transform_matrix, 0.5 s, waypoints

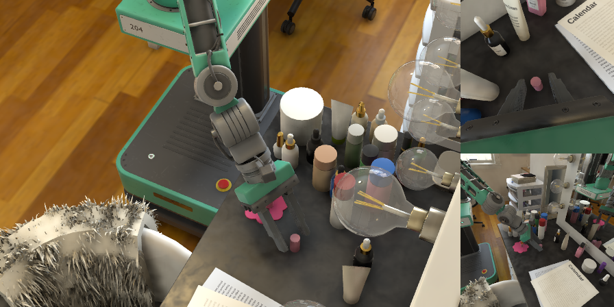R 520 514 41, 26 58 -77, 91 -42 0, 46. Camera 1145 784 1241, -50 -32 -80, -46 89 -6
matrix: 0.322 0.909 0.264 0.520 0.703 -0.416 0.577 0.514 0.635 0.000 -0.773 0.041; gripper: 0.046

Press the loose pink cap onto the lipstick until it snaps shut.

matrix: 0.320 0.914 0.248 0.523 0.719 -0.405 0.564 0.524 0.617 -0.002 -0.787 0.026
